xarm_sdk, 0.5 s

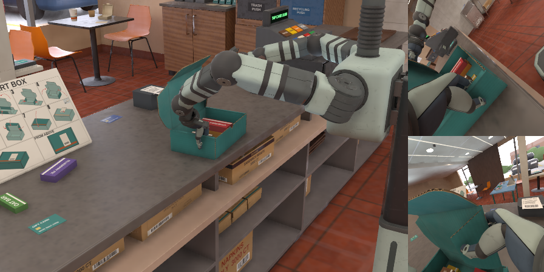R 663 -91 1135, -5 94 -34, 100 5 -2, 42, tips 11 10 104, 18 64 105, 4 66 105, -10 65 102. L 541 123 984, 2 0 -100, -1 100 0, 3, tips 13 -31 104, 18 -47 105, 3 -47 104, -10 -47 101. Base. Camera -223 1405 1654, 47 -79 -39, -87 -50 -2
right.set_servo_cartesian([663.3, -90.6, 1135.5, -177.4, -69.8, 90.4])
right.set_gripper_position(443)
right.move_thumb(11.2, 10.1, 103.9)
right.move_index(17.5, 63.6, 105.2)
right.move_middle(3.7, 65.8, 105.1)
right.move_ring(-10.5, 65.2, 102.4)
left.set_servo_cartesian([541.4, 122.8, 984.1, -179.9, 1.1, -179.2])
left.set_gripper_position(32)
left.move_thumb(12.7, -31.5, 104.1)
left.move_index(18.5, -46.9, 105.3)
left.move_middle(2.9, -47.4, 104.4)
left.move_ring(-10.5, -47.1, 101.4)
base.move(0.0, 0.0, 0.0)

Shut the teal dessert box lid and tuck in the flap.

right.set_servo_cartesian([666.9, -87.0, 1139.4, -177.4, -69.8, 90.2])
right.set_gripper_position(345)
right.move_thumb(12.3, 10.8, 104.0)
right.move_index(18.0, 56.8, 105.3)
right.move_middle(3.8, 56.1, 105.1)
right.move_ring(-10.5, 55.0, 102.4)
left.set_servo_cartesian([540.5, 123.0, 977.4, -180.0, 0.7, -179.1])
left.set_gripper_position(0)
left.move_thumb(17.3, -69.4, 79.4)
left.move_index(16.2, -27.7, 96.0)
left.move_middle(3.4, -40.3, 101.6)
left.move_ring(-9.2, -40.3, 98.6)
